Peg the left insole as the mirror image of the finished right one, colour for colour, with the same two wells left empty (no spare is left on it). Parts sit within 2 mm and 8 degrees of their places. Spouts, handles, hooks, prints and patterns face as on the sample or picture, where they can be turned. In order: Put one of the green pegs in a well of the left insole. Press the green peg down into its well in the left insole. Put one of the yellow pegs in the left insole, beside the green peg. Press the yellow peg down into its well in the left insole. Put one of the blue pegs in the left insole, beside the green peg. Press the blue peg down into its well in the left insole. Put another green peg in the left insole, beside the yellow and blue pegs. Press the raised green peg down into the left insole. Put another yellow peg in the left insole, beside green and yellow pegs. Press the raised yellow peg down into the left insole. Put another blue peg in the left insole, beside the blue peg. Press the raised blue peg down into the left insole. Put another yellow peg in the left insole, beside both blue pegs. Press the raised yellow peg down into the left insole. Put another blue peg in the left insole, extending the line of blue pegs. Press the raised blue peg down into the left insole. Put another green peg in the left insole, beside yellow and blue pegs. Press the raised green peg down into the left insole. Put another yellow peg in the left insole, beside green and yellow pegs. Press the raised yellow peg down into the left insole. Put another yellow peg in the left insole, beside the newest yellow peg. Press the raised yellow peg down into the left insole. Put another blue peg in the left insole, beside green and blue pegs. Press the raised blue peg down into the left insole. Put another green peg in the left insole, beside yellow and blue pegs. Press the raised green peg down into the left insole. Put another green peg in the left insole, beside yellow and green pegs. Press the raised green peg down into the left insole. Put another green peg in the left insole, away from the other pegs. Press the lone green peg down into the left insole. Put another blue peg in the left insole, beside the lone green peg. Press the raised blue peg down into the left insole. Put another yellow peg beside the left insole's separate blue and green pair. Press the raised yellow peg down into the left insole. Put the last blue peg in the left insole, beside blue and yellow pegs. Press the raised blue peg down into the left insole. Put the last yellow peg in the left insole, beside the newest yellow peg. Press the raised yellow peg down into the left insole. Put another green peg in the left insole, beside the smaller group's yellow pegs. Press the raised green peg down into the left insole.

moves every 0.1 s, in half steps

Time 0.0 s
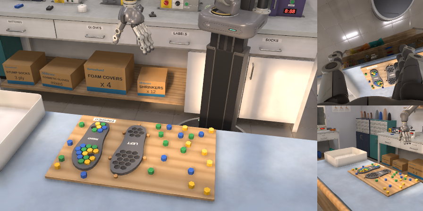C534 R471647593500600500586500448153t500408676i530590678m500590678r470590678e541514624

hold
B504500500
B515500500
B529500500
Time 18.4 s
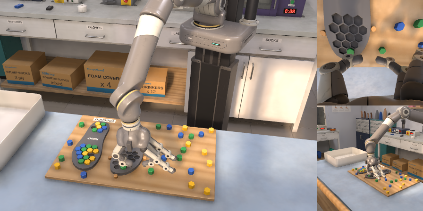C534 R488701451511599499599489487032t500470660i530623659m500525660r470623659e510570523

R595500467500494500500t500504498e554490475
R597498468500494500500
R597500470500494500500i500503497
R595502469500494500500
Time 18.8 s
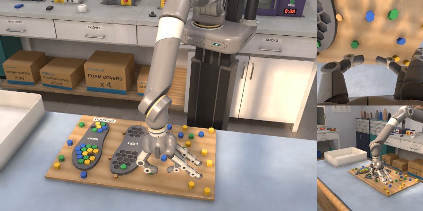C534 R509701444510599499599490492029t500472658i530623659m500525660r470623659e521568517

R595500469500494500500
R592500470500494500500
R575504477500494500500
R551510483500494500500
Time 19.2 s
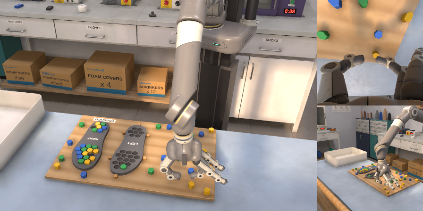C534 R528702438510600500599490496029t500473658i530622659m500525660r470623659e532569513

R529510490
R517508494499498497500
R507506498
R500502500500498500500
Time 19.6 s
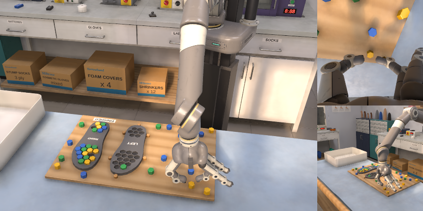C534 R531704437511599500599489498029t500473658i530622659m500525660r470623659e534571512

hold
hold
R502510501500490500500t500504500i500502498m500496500
R504518501500482500500t500505500m500495500
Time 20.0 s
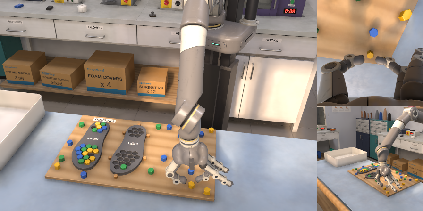C534 R531705437510599501599490504026t500474658i530622660m500523660r470623659e534572512

R502518501500486500500
R501512498t500504499i500503497m500495500
R499508502m500495500
R501504503t500503500m500495500
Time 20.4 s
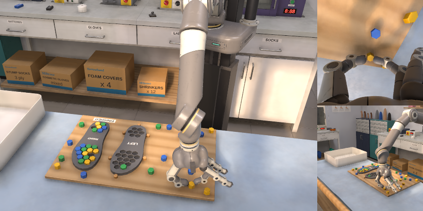C534 R531708437510599501599490508016t500478658i530621660m500517660r470623659e533575511

R500500500t500503500m500495500
Rt500504500m500495500
R500496500t500500499m500499500
R500494500t500500499i500502498m500498498r500499500
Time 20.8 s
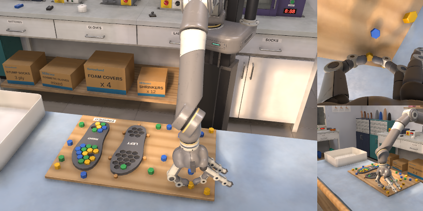C534 R531707437510599501599490508013t500480658i530621660m500515661r470623659e533575511

R500490500i500501499r500498501
R499484502t500502499i500500499m500497498r500498501
R495474502500502500500i500500499m500497499r500501499
R486468503i500501499
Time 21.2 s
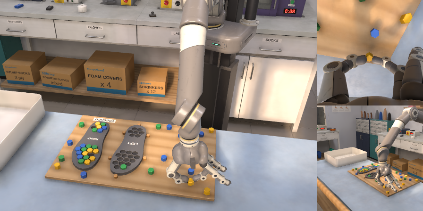C534 R531703437510599501599490507013t500479658i530616664m500515660r470616664e533572512

R464472510500506500500r500504497
R442484519500508500500
R424492521499508502500
R414498526501508503500e468496512
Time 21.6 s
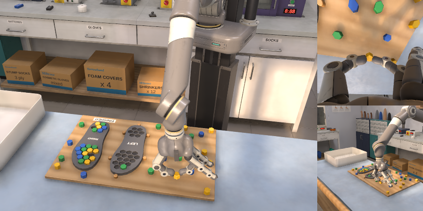C534 R517699441509600500600491501013t500479658i530616664m500515660r470619662e527567515

R411500527501508503500
R411500527501508503500
R410500529501508503500
R411500527499508502500
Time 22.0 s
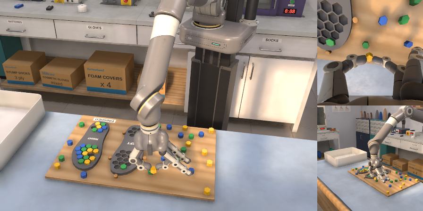C534 R497699447507600500600493495013t500479658i530616664m500515660r470620662e519568518

R411500527499508502500
R409500526499508502500
R409500526501508503500
R414500526501508503500
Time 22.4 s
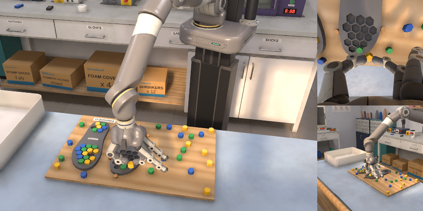C534 R477700453506600500599494489013t500479658i530616664m500515660r470620662e510570523

R431500519499508502500
R449502515499508504500
R468504512
R481504506501504503500
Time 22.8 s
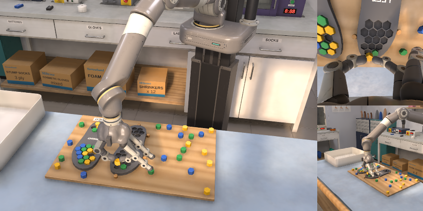C534 R467700457505600499599495484013t500479658i530616664m500515660r470620662e505572525

R489506502
R496508500
hold
hold
hold
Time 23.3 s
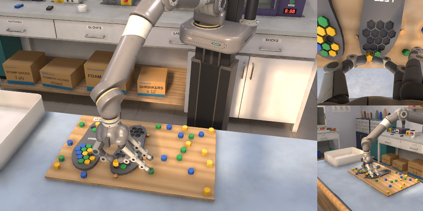C534 R466701457504600500599496483013t500479658i530616664m500515660r470620662e504573525

R502504501
R504510501500498500500
R504512501
R500512500
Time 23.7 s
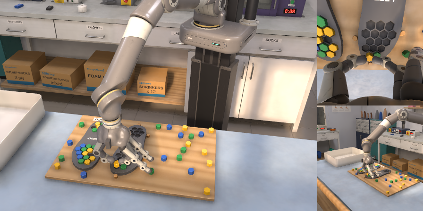C534 R466703457504600500599496484013t500479658i530616664m500515660r470620662e504574525

R500512500
R500512500
R500506500498500499500
hold
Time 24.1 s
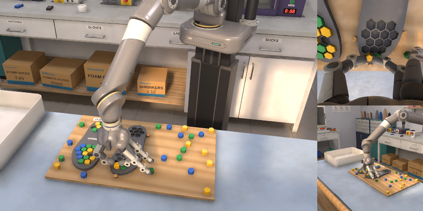C534 R466705457504600499599496484013t500479658i530616664m500515660r470620662e504576525

hold
R500500500t500501500i500503498m500498499
Ri500501499m500499500
R500498500t500499500i500500499m500501500
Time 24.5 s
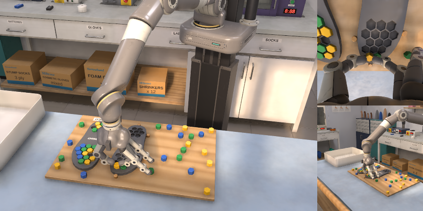C534 R466705457504600499599495484013t500479658i530617664m500515660r470620662e504576525

R500496500t500498500i500499501m500502500
R502490501501500498500t500496500m500504500
R504484500t500498500i500503498m500506500r500502498
R512488496500500496500i500505496r500503497
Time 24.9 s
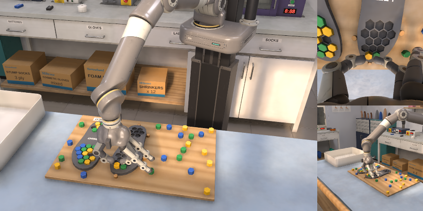C534 R467703457506600499599494484020t500477658i530618663m500519660r470620662e504574525

R523496496498502493500i500506495m500503500r500504496
R521504495498502493500i500505495
R514506497500500496500i500504497
R507512498i500503497
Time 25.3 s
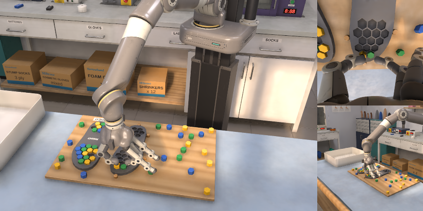C534 R471704456510600498598490484022t500477658i530622659m500521660r470619662e503574525

R504518500
R502524501i500502498
R499528502501500498500e500522494
R501524503
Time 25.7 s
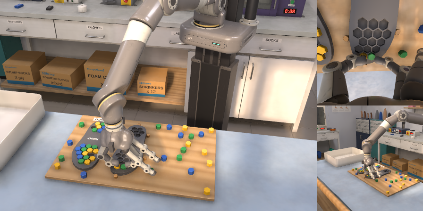C534 R470706456509600498598491483019t500479655i530624657m500521660r470619662e503577524

hold
R504518501t500496505
hold
R504514501t500491506m500503500
R504500501t500490506m500504500
R506484502t500489507m500503500
